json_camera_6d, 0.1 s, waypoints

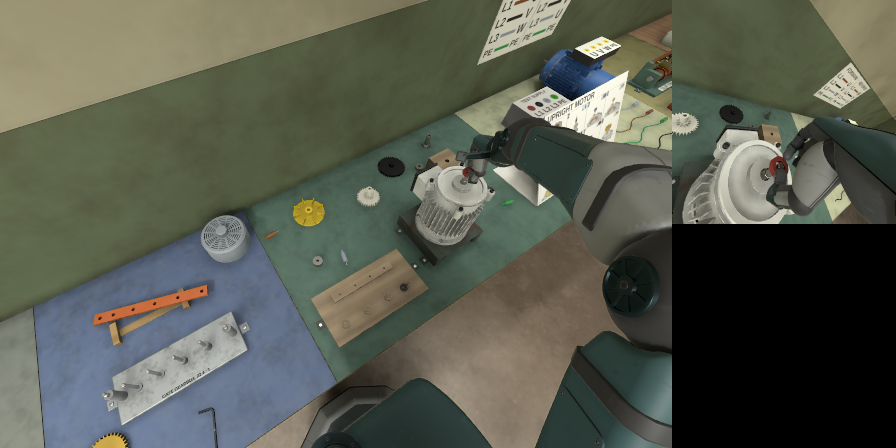R 324 -124 729, 0 52 85, 22 -83 51, 8, tips 17 30 106, 18 63 107, 7 44 74. Base. Head 58 58. Camera 1609, 0 -53 -85
{"arm": {"position": [0.324, -0.124, 0.729], "rotation": [-0.975, -0.189, 0.117, 0.222, -0.830, 0.511], "gripper": 0.008, "thumb": [0.017, 0.030, 0.106], "index": [0.018, 0.063, 0.107], "middle": [0.007, 0.044, 0.074]}, "base": [0.000, 0.000, 0.000], "head": [1.014, 1.012]}

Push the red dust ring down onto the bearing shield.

{"arm": {"position": [0.323, -0.112, 0.746], "rotation": [-0.975, -0.188, 0.115, 0.221, -0.828, 0.515], "gripper": 0.001, "thumb": [0.018, 0.035, 0.104], "index": [0.019, 0.056, 0.105], "middle": [0.007, 0.044, 0.071]}, "base": [0.000, 0.000, 0.001], "head": [1.001, 1.008]}
